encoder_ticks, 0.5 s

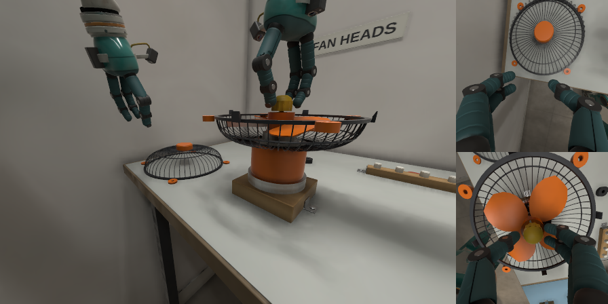R joints 133 43 -86 92 112 -86 117, 473 6 182, 2 1 -100, 77 -64 1, 39, tips 0 -28 145, 12 27 147, -12 28 147. L joints 92 94 -56 122 -93 85 -61, 484 318 147, 31 6 -95, -38 -90 -18, 53, tips 0 35 145, 12 -35 147, -12 -34 146. Torso joints 408. Base. Head 15 16. Camera 189 24 164, 93 25 -27, 26 -97 0
3557,2533,1071,3100,3320,1074,3376,39,0,-28,145,12,27,147,-12,28,147,3099,3113,1416,3439,995,3011,1357,53,0,35,145,12,-35,147,-12,-34,146,408,0,0,2048,2219,2229

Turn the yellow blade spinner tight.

3509,2531,1140,3095,3287,1025,2718,39,0,-28,145,12,28,147,-12,28,147,3102,3114,1417,3439,996,3013,1356,54,0,36,145,12,-36,147,-12,-36,147,407,0,0,2048,2219,2229
